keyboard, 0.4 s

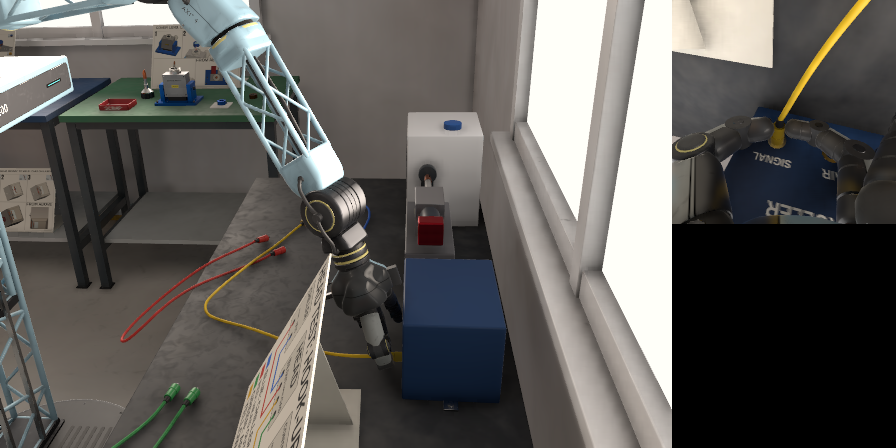R 62 699 923, 29 94 -19, 3 19 98, 11, tips 0 -23 157, 30 126 156, 0 11 160, -30 125 156. Camera 749, -2 43 90, 100 4 0

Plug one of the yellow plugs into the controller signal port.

> z20 thumb 0 -8 1 middle 0 13 1 ring 0 -3 3
